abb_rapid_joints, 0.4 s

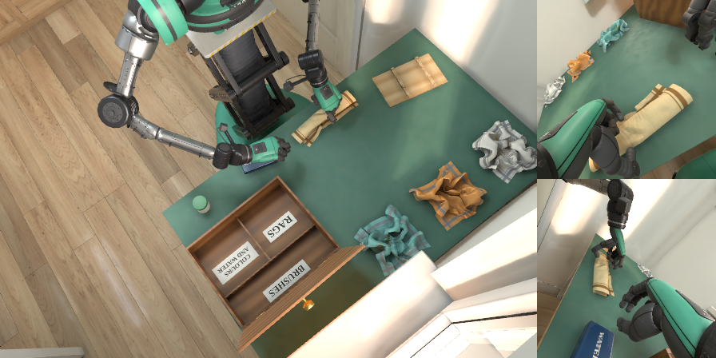R joints 21 56 -48 101 111 -36 -74, 407 -122 859, 14 36 -92, 28 88 38, 16, tips 15 31 124, 24 62 125, 6 62 125, -10 40 66, -22 39 60. L joints 1 21 -35 117 -2 -82 40, 367 89 828, -15 1 -99, -99 0 15, 32, tips 16 -14 108, 16 -79 109, 6 -44 74, -10 -40 66, -22 -39 59. Torso joints 345. Base. Camera 946 -360 2203, -34 11 -93, 59 80 -12
T_ROB_R: MoveAbsJ [21.2,56.1,-48.2,100.9,110.8,-35.7,-73.7], vmax, fine, tool0;
T_ROB_R: g_MoveTo 15.6;
T_ROB_R: Set_thumb [15.1,31.5,123.9];
T_ROB_R: Set_index [23.7,62.0,125.0];
T_ROB_R: Set_middle [6.5,62.2,125.5];
T_ROB_R: Set_ring [-9.8,40.0,66.1];
T_ROB_R: Set_little [-21.6,39.3,59.5];
T_ROB_L: MoveAbsJ [1.2,20.7,-34.7,116.8,-1.7,-81.8,39.8], vmax, fine, tool0;
T_ROB_L: g_MoveTo 32.1;
T_ROB_L: Set_thumb [15.6,-14.4,107.9];
T_ROB_L: Set_index [15.7,-79.4,108.7];
T_ROB_L: Set_middle [6.2,-43.6,73.9];
T_ROB_L: Set_ring [-9.7,-40.1,66.3];
T_ROB_L: Set_little [-21.7,-39.2,59.0];
Set_torso [344.8];
Set_base [0.0,0.0,0.0];

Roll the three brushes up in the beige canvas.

T_ROB_R: MoveAbsJ [21.2,56.2,-48.2,101.1,110.8,-35.7,-73.6], vmax, fine, tool0;
T_ROB_R: g_MoveTo 16.1;
T_ROB_R: Set_thumb [15.3,31.2,123.7];
T_ROB_R: Set_middle [6.5,62.0,125.4];
T_ROB_R: Set_ring [-9.9,39.9,66.1];
T_ROB_R: Set_little [-21.5,39.3,59.6];
T_ROB_L: MoveAbsJ [-2.4,24.0,-36.7,123.5,-8.8,-78.3,43.8], vmax, fine, tool0;
T_ROB_L: g_MoveTo 32.0;
T_ROB_L: Set_thumb [15.5,-14.3,107.9];
T_ROB_L: Set_index [15.9,-79.5,108.7];
T_ROB_L: Set_middle [6.2,-43.7,74.0];
T_ROB_L: Set_ring [-9.8,-40.3,65.7];
T_ROB_L: Set_little [-21.3,-39.4,58.4];
Set_torso [343.9];
